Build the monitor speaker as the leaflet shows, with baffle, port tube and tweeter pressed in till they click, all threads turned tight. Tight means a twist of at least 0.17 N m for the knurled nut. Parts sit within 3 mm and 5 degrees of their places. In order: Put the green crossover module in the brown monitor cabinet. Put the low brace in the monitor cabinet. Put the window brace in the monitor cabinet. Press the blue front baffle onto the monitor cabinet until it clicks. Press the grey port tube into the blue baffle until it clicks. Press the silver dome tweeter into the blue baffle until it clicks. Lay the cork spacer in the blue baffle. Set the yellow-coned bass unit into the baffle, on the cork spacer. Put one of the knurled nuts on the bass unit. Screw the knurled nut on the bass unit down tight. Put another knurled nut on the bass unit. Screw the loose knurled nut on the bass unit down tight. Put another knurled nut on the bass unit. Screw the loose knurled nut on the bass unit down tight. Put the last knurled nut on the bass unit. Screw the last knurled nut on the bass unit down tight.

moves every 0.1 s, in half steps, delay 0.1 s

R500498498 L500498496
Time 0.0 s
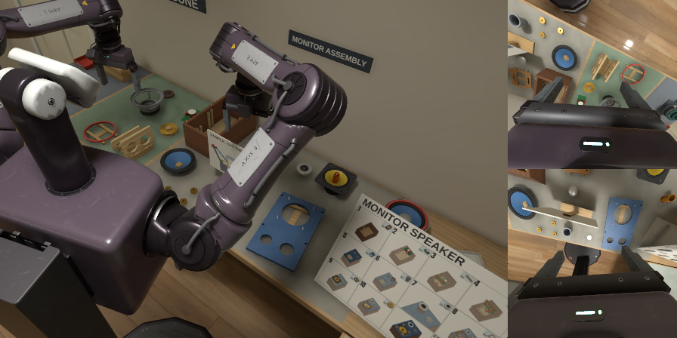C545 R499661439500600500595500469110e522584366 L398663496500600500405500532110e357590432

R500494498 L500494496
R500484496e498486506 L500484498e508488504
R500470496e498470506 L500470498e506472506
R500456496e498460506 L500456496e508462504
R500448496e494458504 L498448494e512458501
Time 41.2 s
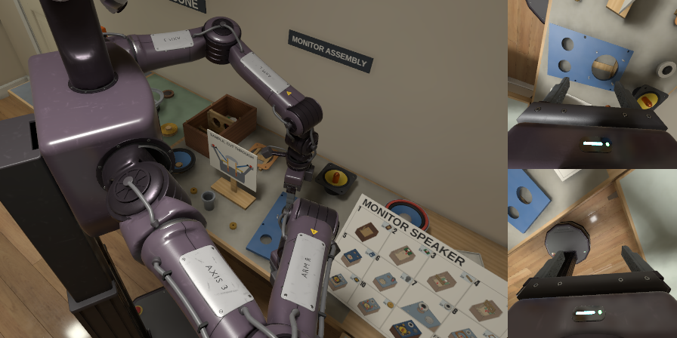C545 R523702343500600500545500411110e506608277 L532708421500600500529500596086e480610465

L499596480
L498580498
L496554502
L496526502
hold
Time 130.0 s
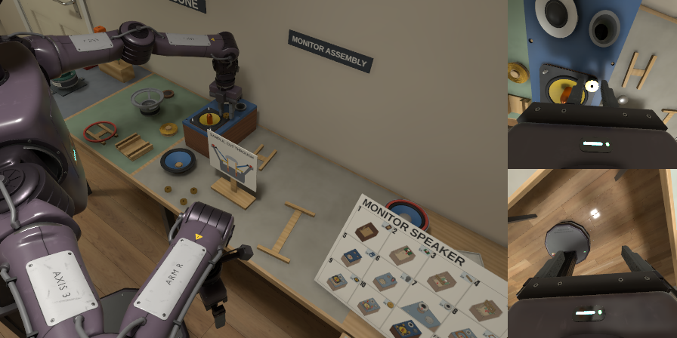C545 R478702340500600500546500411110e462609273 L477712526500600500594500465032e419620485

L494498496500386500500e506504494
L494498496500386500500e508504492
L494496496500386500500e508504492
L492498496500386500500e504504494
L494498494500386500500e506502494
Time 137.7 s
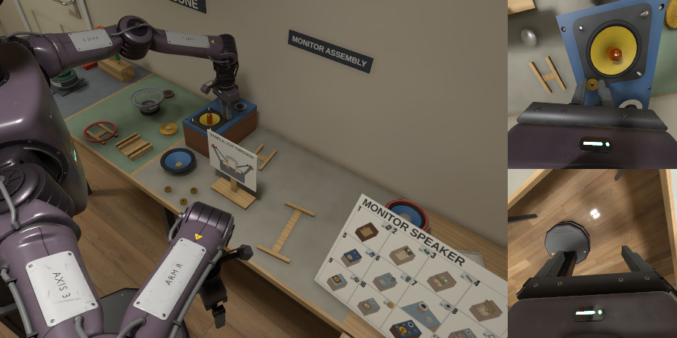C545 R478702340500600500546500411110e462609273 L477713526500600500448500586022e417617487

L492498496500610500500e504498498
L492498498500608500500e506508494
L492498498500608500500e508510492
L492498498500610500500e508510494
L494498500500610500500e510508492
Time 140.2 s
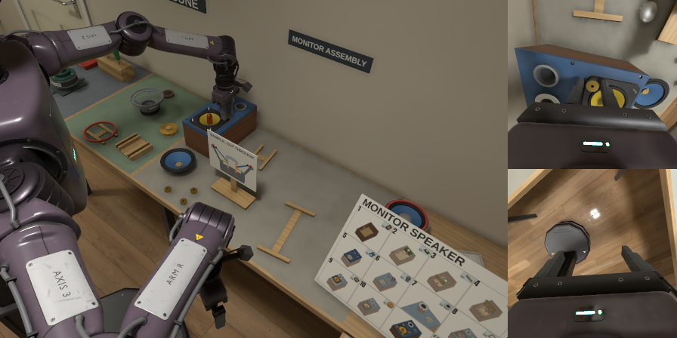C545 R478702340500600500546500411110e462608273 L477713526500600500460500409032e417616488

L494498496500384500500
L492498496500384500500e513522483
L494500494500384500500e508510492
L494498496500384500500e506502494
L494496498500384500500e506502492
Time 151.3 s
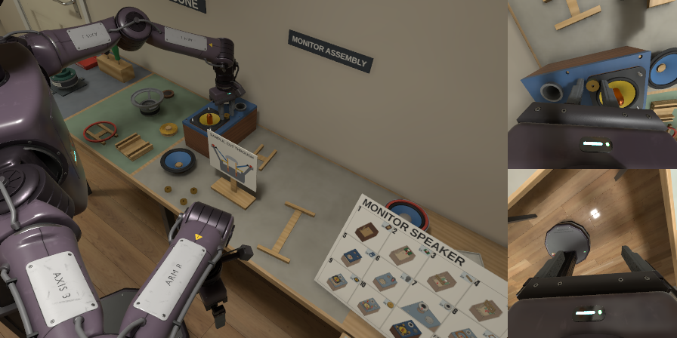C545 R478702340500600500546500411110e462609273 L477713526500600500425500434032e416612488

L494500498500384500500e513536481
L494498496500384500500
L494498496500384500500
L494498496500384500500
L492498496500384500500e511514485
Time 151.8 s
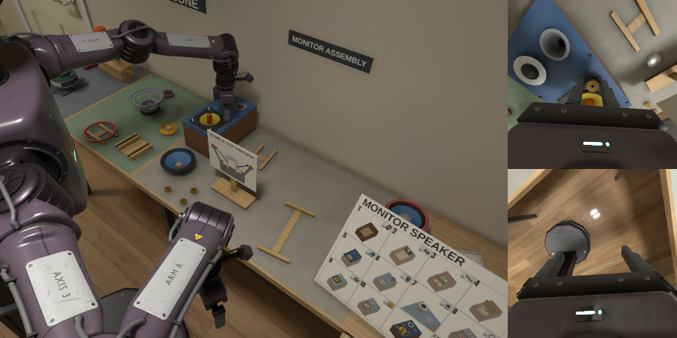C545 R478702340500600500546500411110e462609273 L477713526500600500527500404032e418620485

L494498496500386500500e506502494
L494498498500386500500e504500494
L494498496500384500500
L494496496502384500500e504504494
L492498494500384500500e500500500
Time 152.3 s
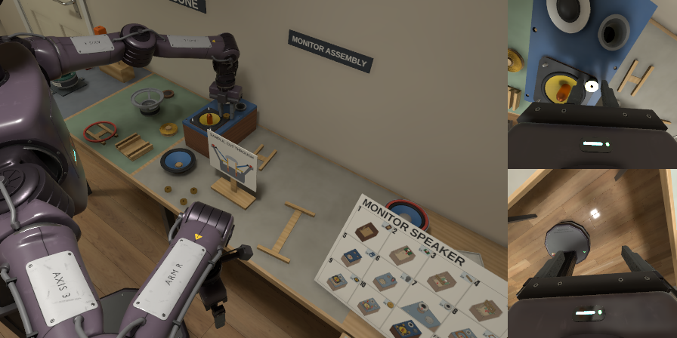C545 R478702340500600500546500411110e462609273 L477713526500600500598500481032e420621484

L492498496500384500500e502500498
L492500496500384500500e504504494
L494498496500384500500e506504494
L494498496500382500500e506504492
L494496496500384500500e506504494
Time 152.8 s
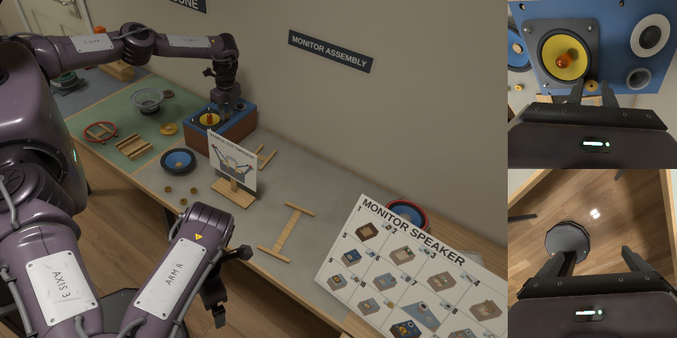C545 R478702340500600500546500411110e462609273 L477713526500600500560500580032e419621485

L492496496500384500500e506506494
L492498496500384500500e506504494
L494498496500384500500e506502494
L494498496500384500500e506502494
L494498494500384500481e506504492
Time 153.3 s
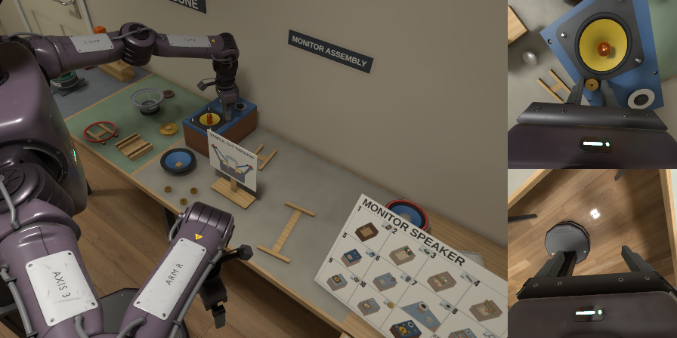C545 R478702340500600500546500411110e462609273 L477713526500600500455500590032e419621484

L494498496500384500500e506504494
L492498496500392500500e506504494
L492496496500434500500e506504494
L494498496500476500500e506502492
hold
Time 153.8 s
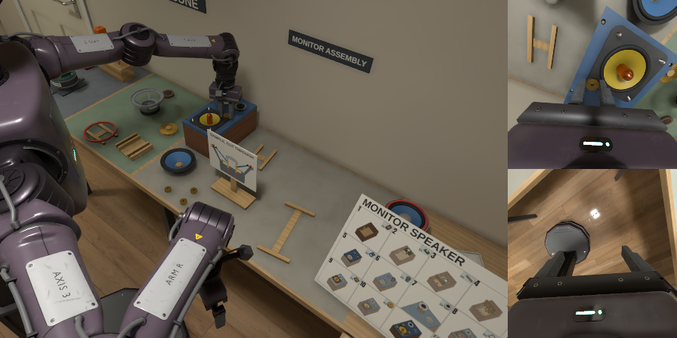C545 R478702340500600500546500411110e462609273 L477713526499600500403500525024e419621484

hold
hold
hold
L494500496500540500500
L494500496500578500500
L494500496500590500500
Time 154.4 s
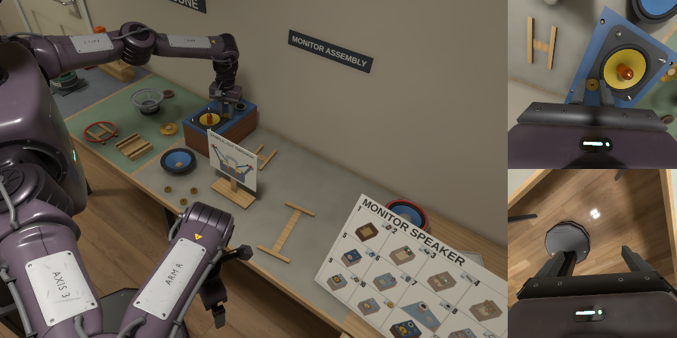C545 R478702340500600500546500411110e462609273 L477713526500600500407500536023e419620485

L494500496500590500500
L494500496500590500500
L494500496500590500500
L494500496498588500500
L494500498498588500500e508506492
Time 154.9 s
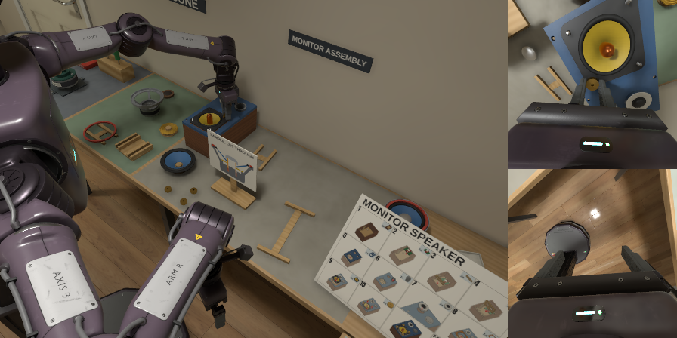C545 R478702340500600500546500411110e462609273 L477713526500600500467500594023e417615488

L494498498500590500500e506514492
L494498498500590500500
L494498498500588500500e506504494
L494498498500588500500
L494498498500590500500e508508492
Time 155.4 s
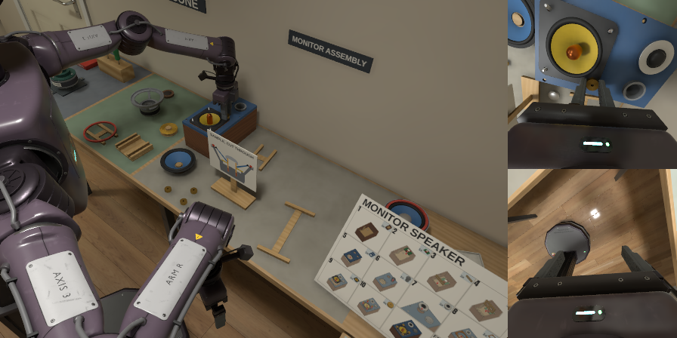C545 R478702340500600500546500411110e462609273 L477713526500600500549500587022e417615488

L494500498500590500500
L494498498500590500500e508508494
L494498500500590500500
L494498500500588500500e510508494
L494498500500584500500
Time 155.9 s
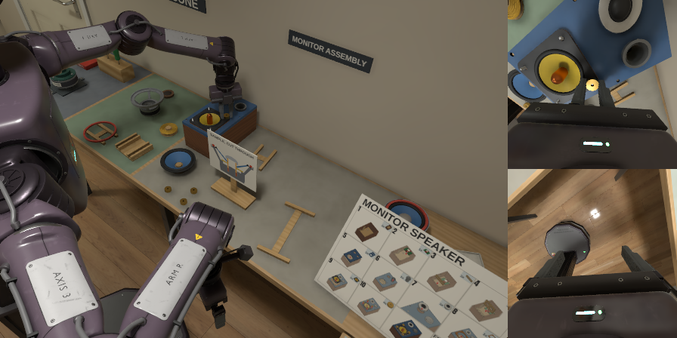C545 R478702340500600500546500411110e462609273 L477713526500600500598500519022e416614488

L496498500500564500500e510510490
L496498500500542500500
L496498500500532500500
L496498500500530500500
L496498500500528500500e508512490
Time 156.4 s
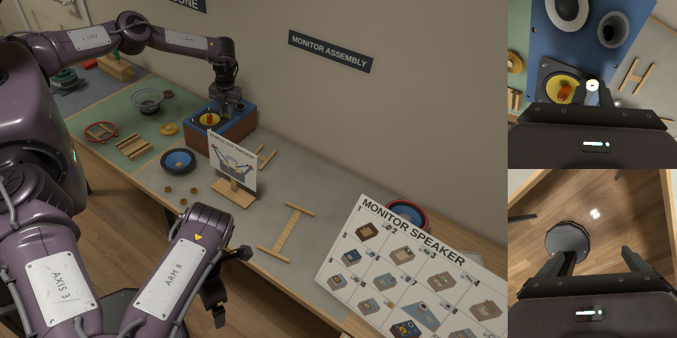C545 R478702340500600500546500411110e462609273 L477713526500600500593500465022e417615488

L496498500500534500500
L496498500500554500500e508508492
L496498500500572500500
L496498500500562500500e508510490
L496498500500542500500
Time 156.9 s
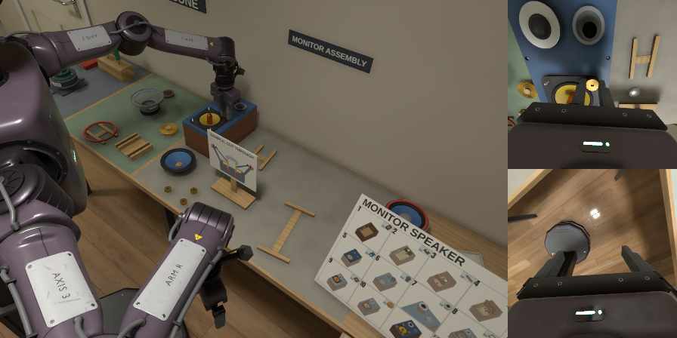C545 R478702340500600500546500411110e462609273 L477713526500600500568500427022e417615488

L496498498500532500500
L496498498500492500500
hold
hold
hold
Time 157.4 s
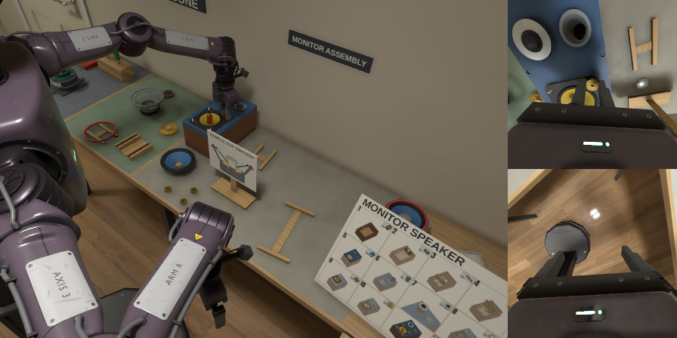C545 R478702340500600500546500411110e462609273 L477713526499600500557500418022e417616487

hold
L496498498500510498500
R498498500 L496498498502520498500
L496498498500526498500e502506496
L496498498500526500500
L496498498500516500500
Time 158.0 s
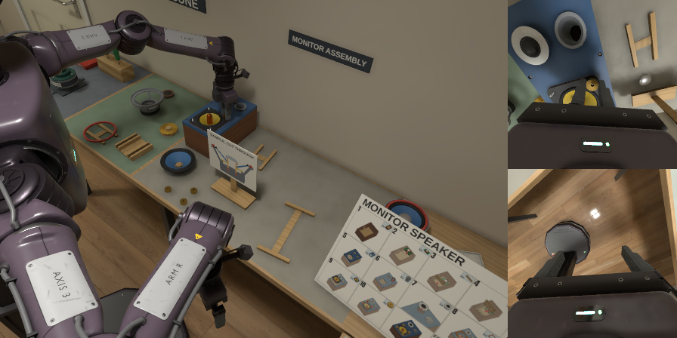C545 R478702340500600500546500411110e462609273 L477713526500600500548500412022e416615488

hold
hold
L496498498500512500500
L496498498500520500500
L496498498500524498500
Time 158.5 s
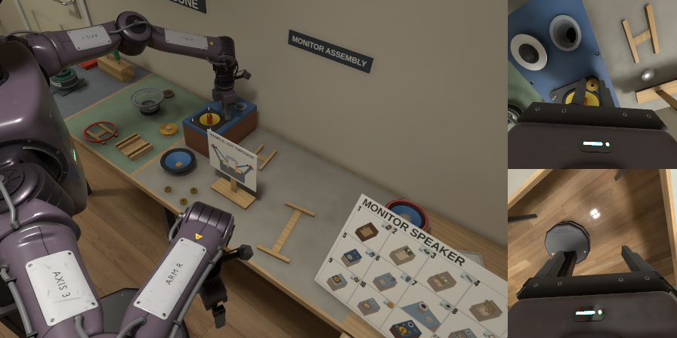C545 R478702340500600500546500411110e462608273 L477713526500600500540500408022e417615488

L496498498500522498500e504510498
L496498498500514500500
hold
hold
L496498498500502500512
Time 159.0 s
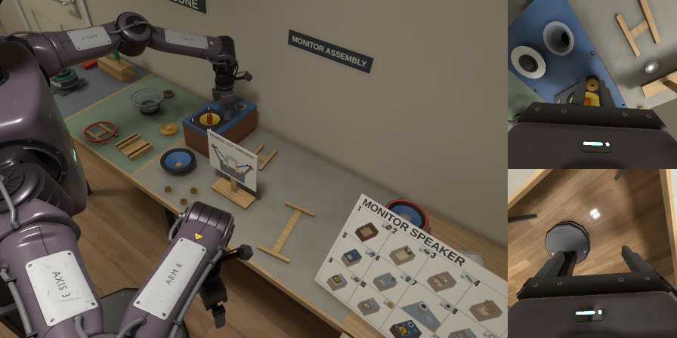C545 R478702340500600500546500411110e462609273 L477713526500600500527500404022e416616488

hold
hold
hold
hold
hold
hold
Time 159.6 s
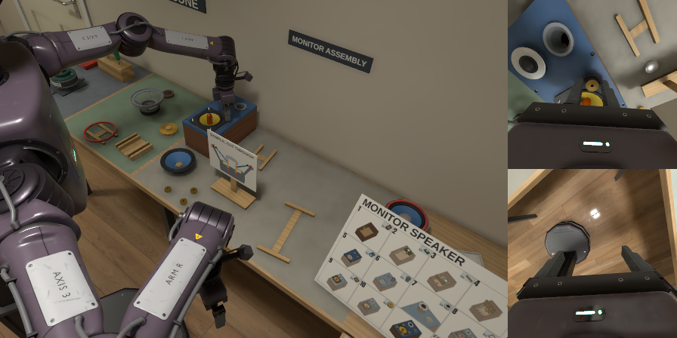C545 R478702340500600500546500411110e462609273 L477713526500600500527500404034e417616488

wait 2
L492476496
L484456491500500500510
L461454474500498500500
L440460459500496500500
L424472445500494498500
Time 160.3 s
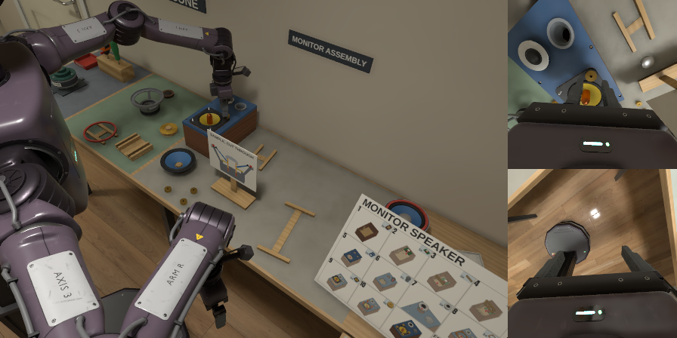C545 R478702340500600500546500411110e462609273 L473706523500600500527500404034e409609495

L409490434500492500500
L407498424498492500500
L410500416498492500500
L416502406498492502500
L425502397498492502500
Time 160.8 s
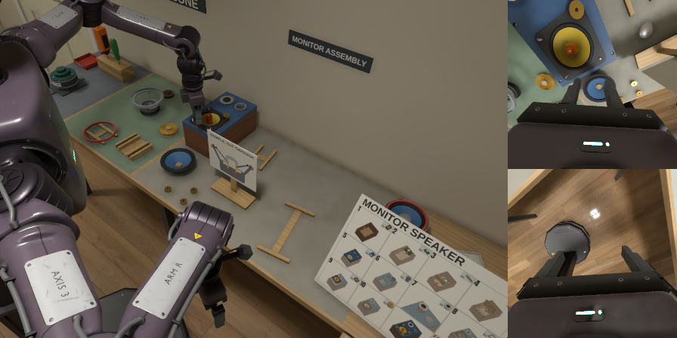C545 R478702341500600500546500411110e462609273 L450703505501600501534500406044e381604507

L435500391498492500500
L443500386500492500500
L451506386500492500500e512504497
L457518388498492502500
L466546407498494502500
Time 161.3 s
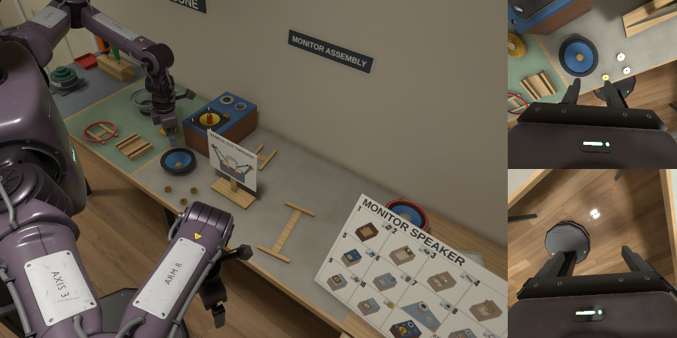C545 R478702340500600500546500411110e462609273 L433704476501600501541501409044e373606508

L477584435498496500500
L486602465
L493602488
L498586500
L498562502
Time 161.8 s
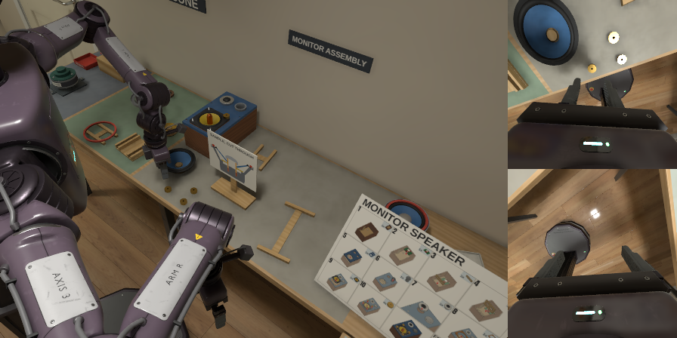C545 R478702340500600500546500411110e462609273 L428725460500600500544500410044e383617506

L498534500
hold
hold
hold
hold
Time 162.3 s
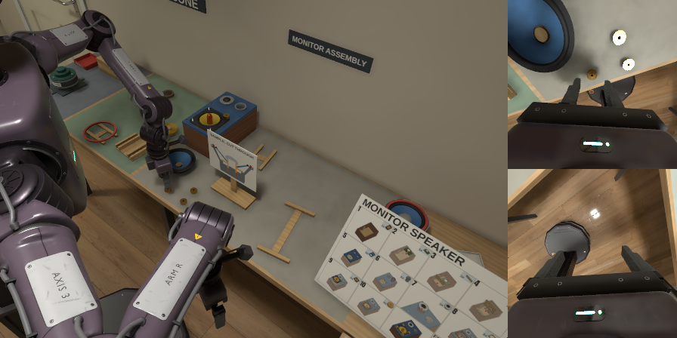C545 R478702340500600500546500411110e462609273 L427734461500600500544500410044e385622505

hold
L498500502
L500500502
hold
hold
L498502500
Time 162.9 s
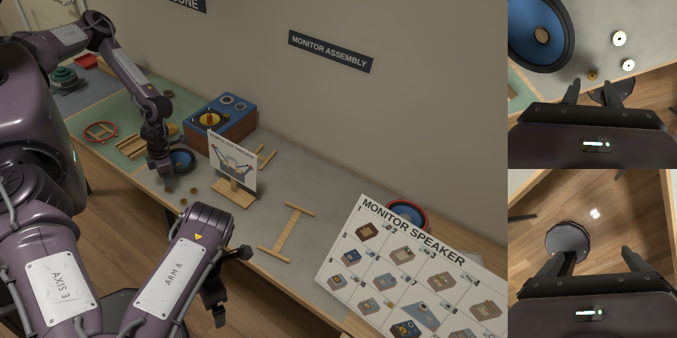C545 R478702340500600500546500411110e462609273 L428734461500600500544500410044e385622505

L498514502
L498528502
L500536500
L500536500
L498530500500500500500
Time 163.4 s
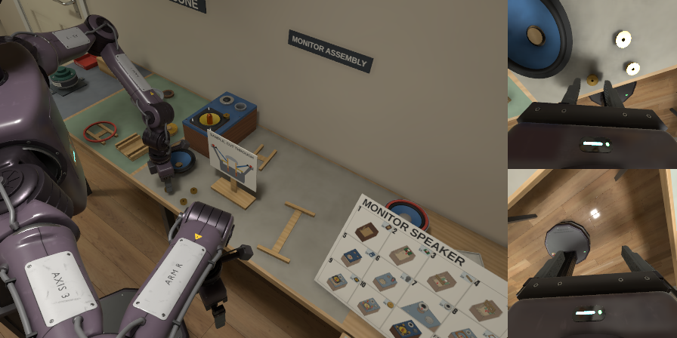C545 R478702340500600500546500411110e462609273 L428741461500600500544500410044e386625504

L498524500
L498514500
hold
hold
L498498500500500500469
hold
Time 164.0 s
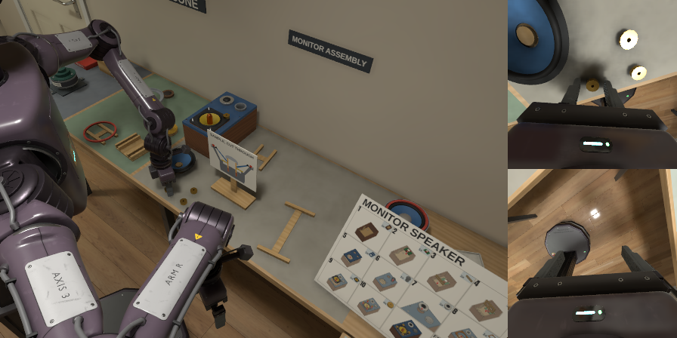C545 R478702340500600500546500411110e462609273 L428746461500600500544500410044e388628503

hold
hold
hold
hold
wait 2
L498476500
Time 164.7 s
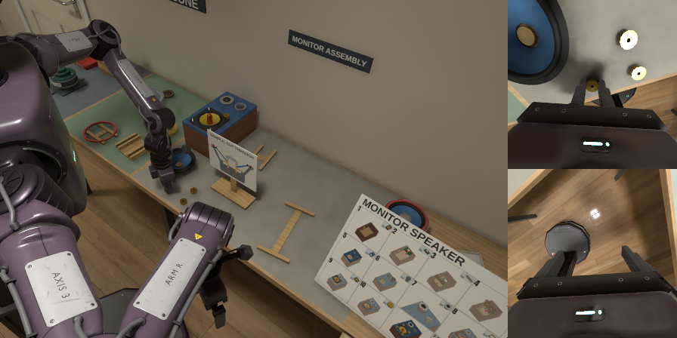C545 R478702340500600500546500411110e462609273 L428745461500600500544500410022e388628503

L498446500
L500416500
L498396500
L498382500e479442513
L498378506e474442511
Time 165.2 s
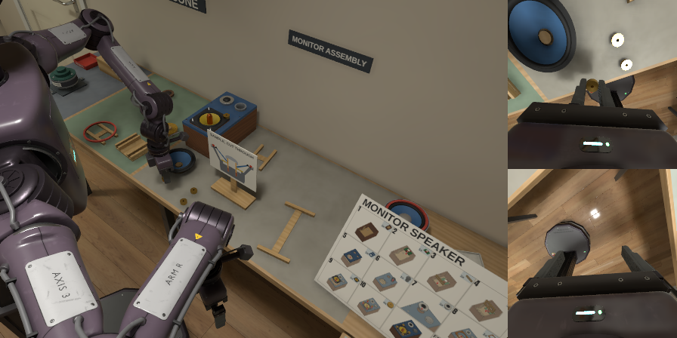C545 R478702340500600500546500411110e462609273 L428728461500600500544500410022e383620506

L506388534500496502500e466446509
L515406565500494502500
L524442595500492500500
L529478615500490500500
L531494623500488500500
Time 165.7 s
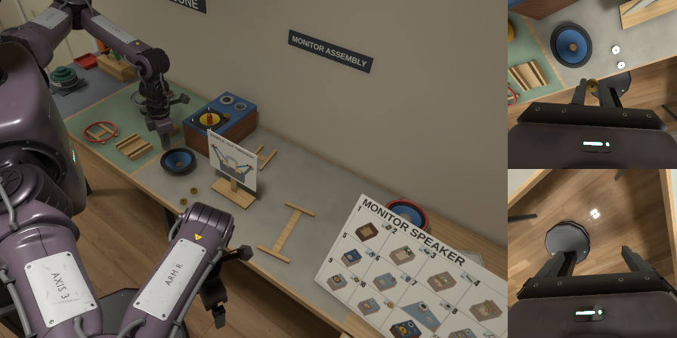C545 R478702340500600500546500411110e462609273 L432702474500600500548500412022e372607508

L534498625502488500500
L531500623502490500500
L531500619500490500500
L529506609502490498500e536494496
L524516593502492498500
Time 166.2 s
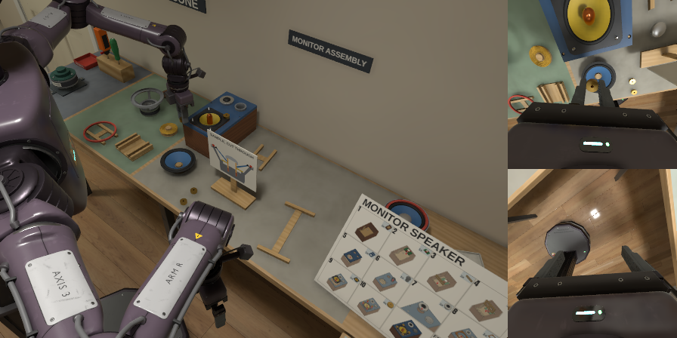C545 R478702341500600500546500411110e462609273 L441702508499600499557500418022e373607508

L515528557502494500500
L503538522
L500524504
hold
hold
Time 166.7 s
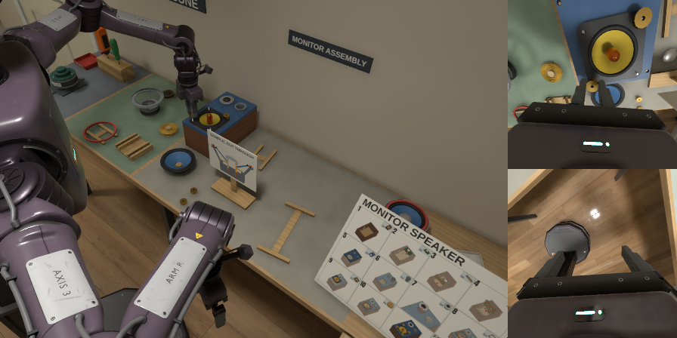C545 R478702341500600500546500411110e462608273 L446709522499600500561500420022e380608507

hold
hold
L498500498
L498504498
L498508498
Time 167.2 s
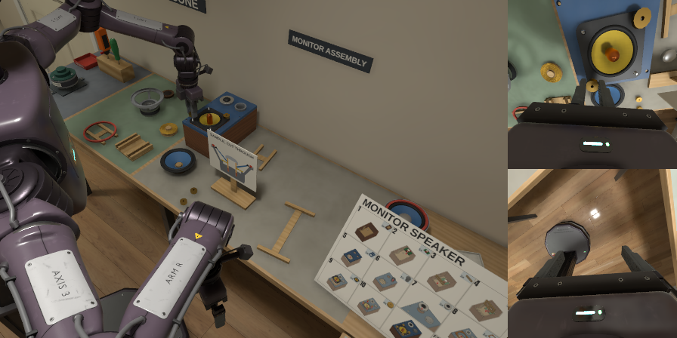C545 R478702341500600500546500411110e462608273 L446709522500600500561500420022e380608507

L498510498
L498510498
L498510498500500498500
L498508498
L498506498
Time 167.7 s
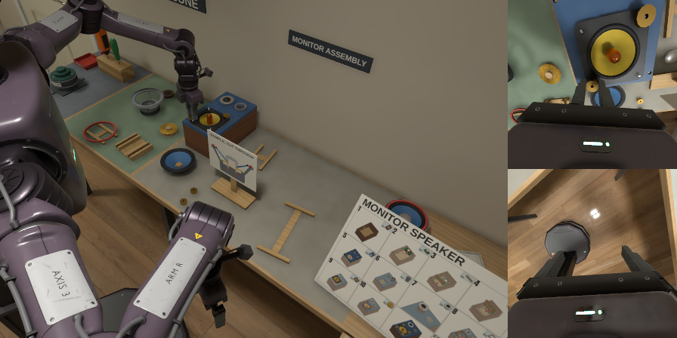C545 R478702341500600500546500411110e462608273 L446712522500600500561500420022e380610507

hold
hold
hold
L498502498500542500500
L498500498500586500500
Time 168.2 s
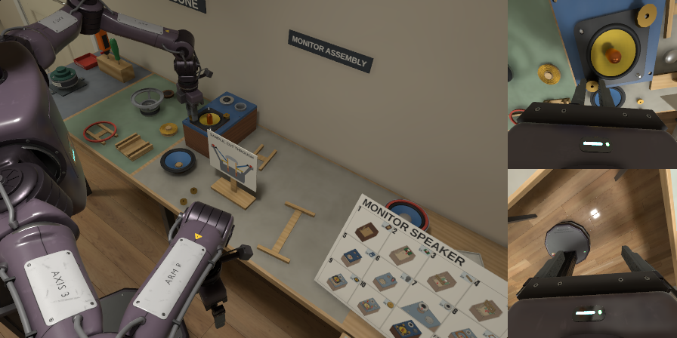C545 R478702340500600500546500411110e462608273 L446712522500600500561500420022e380610507

L498500498500600500500
L498500498500602500500
L498500498500602500500e518482493
L498500498500600500500
L496500498500600500500e508498498
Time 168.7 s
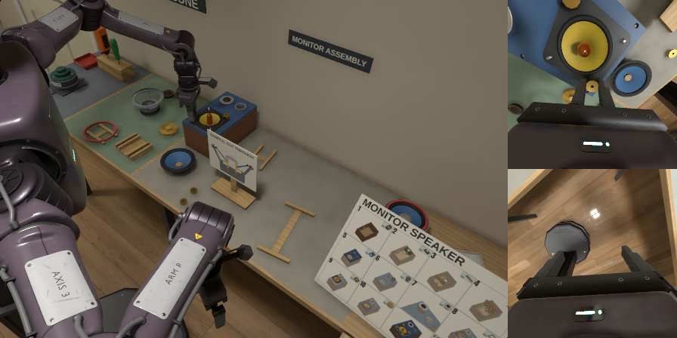C545 R478702340500600500546500411110e462608273 L446712522500600500475500403022e382606507

L496500498500602500510
L496500500500602500500
L496500500500586500500
L498500500500508500500
L500500500500426500500
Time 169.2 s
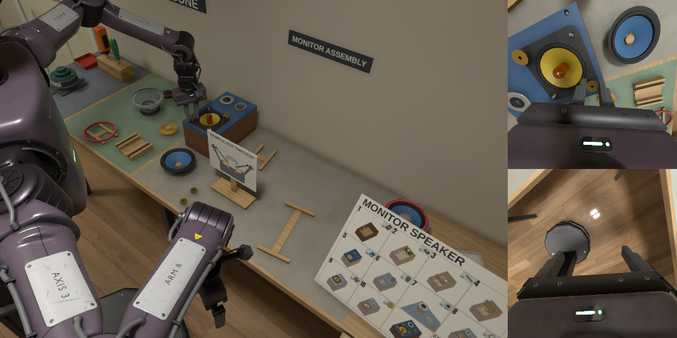C545 R478702340500600500546500411110e462609273 L445712521500600500408500461022e383604506

L498500502500390500500
L498500500500382500500
L498498500500382500500
L498498500500384500500e500516500
L498498500500384500500
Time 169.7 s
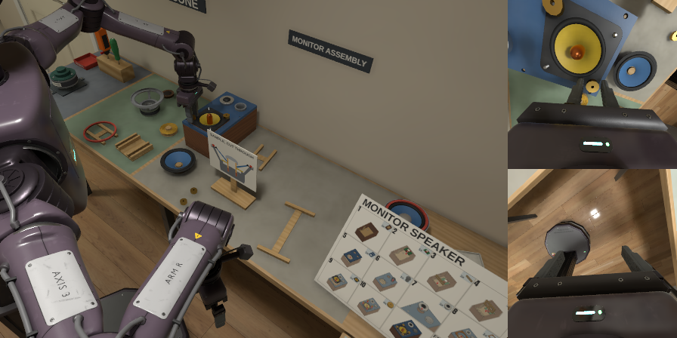C545 R478702341500600500546500411110e462609273 L446713522500600500477500403032e381609507

L498498500500384500500
L496498500500382500500
L496498498500382500500e502510500
L496500498500384500500
L498500498500384500500
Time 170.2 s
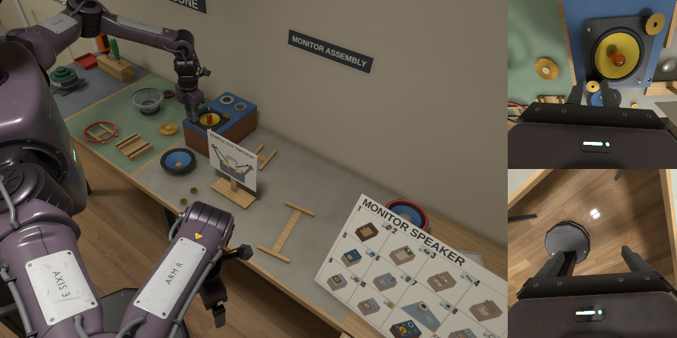C545 R478702341500600500546500411110e462609273 L445713522500600500577500437032e379613507

L498498498500382500500
L498498498500384500500
L498500498500384500500
L498498498500382500500
L498498498500382500500e504508498
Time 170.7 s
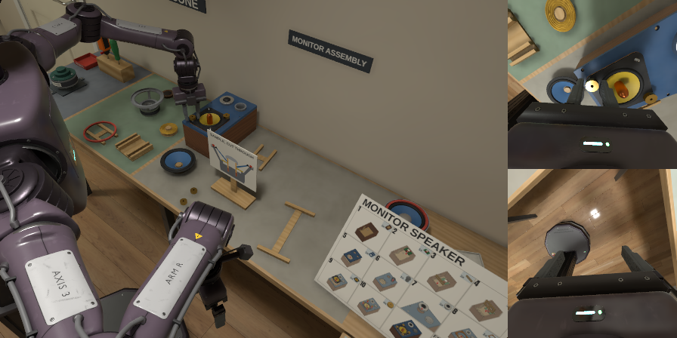C545 R478702341500600500546500411110e462608273 L445713522500600500591500542032e378617507

L498498498500384500500
L498498498500384500500
L498500498498384500500
L498500498498382500500
L498498500500382500500
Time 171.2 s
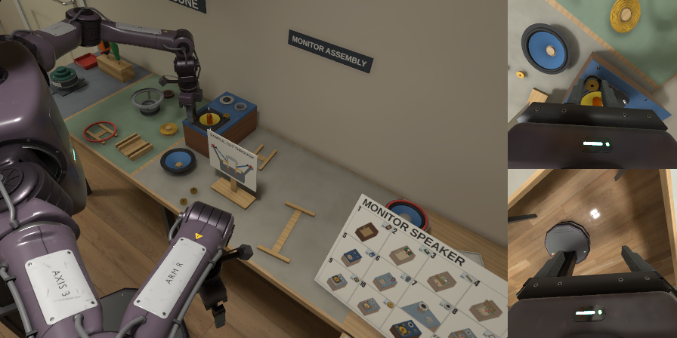C545 R478702341500600500546500411110e462608273 L445713522500600500503500600032e377620507

L498498500500384500500e502510498
L498498498500384500481
L500498498500384500500
L498498498500400500500
L498498498500482500500e508498500
